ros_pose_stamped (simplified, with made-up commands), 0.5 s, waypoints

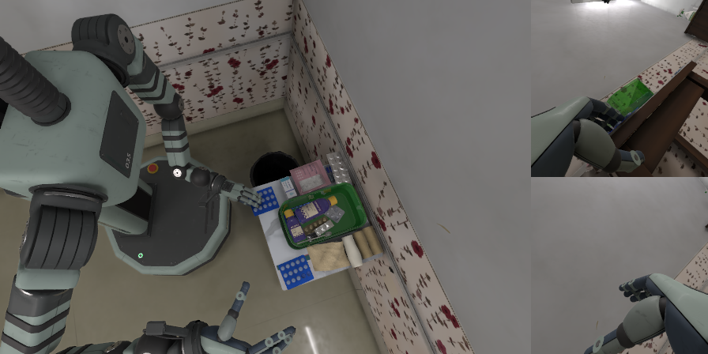R 429 -325 957, 66 74 7, 72 -66 19, 81, tips 13 -10 103, 18 89 104, 3 90 105, -11 90 102. L 380 -35 502, 77 -33 -54, -50 21 -84, 46, tips 13 -11 105, 18 -69 106, 3 -71 105, -10 -69 102. Camera 431 -283 1495, -1 33 -94, 100 1 -1
right_pose: {position: {x: 0.4292, y: -0.3250, z: 0.9575}, orientation: {x: -0.592, y: -0.338, z: -0.694, w: 0.233}}
right_gripper: {position: 0.0806}
right_thumb: {thumb_x: 0.0125, thumb_y: -0.0103, thumb_z: 0.1033}
right_index: {index_x: 0.0178, index_y: 0.0890, index_z: 0.1043}
right_middle: {middle_x: 0.0033, middle_y: 0.0896, middle_z: 0.1053}
right_ring: {ring_x: -0.0106, ring_y: 0.0899, ring_z: 0.1022}
left_pose: {position: {x: 0.3800, y: -0.0353, z: 0.5022}, orientation: {x: -0.482, y: 0.734, z: -0.400, w: 0.263}}
left_gripper: {position: 0.0463}
left_thumb: {thumb_x: 0.0127, thumb_y: -0.0107, thumb_z: 0.1046}
left_index: {index_x: 0.0175, index_y: -0.0686, index_z: 0.1056}
left_middle: {middle_x: 0.0035, middle_y: -0.0706, middle_z: 0.1054}
left_ring: {ring_x: -0.0104, ring_y: -0.0685, ring_z: 0.1022}

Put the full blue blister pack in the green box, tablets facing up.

right_pose: {position: {x: 0.4291, y: -0.3254, z: 0.9574}, orientation: {x: -0.591, y: -0.338, z: -0.694, w: 0.233}}
left_pose: {position: {x: 0.3668, y: -0.0402, z: 0.5058}, orientation: {x: -0.483, y: 0.735, z: -0.398, w: 0.262}}
left_gripper: {position: 0.0442}
left_thumb: {thumb_x: 0.0128, thumb_y: -0.0103, thumb_z: 0.1046}
left_index: {index_x: 0.0176, index_y: -0.0679, index_z: 0.1056}
left_middle: {middle_x: 0.0033, middle_y: -0.0659, middle_z: 0.1055}
left_ring: {ring_x: -0.0104, ring_y: -0.0683, ring_z: 0.1022}
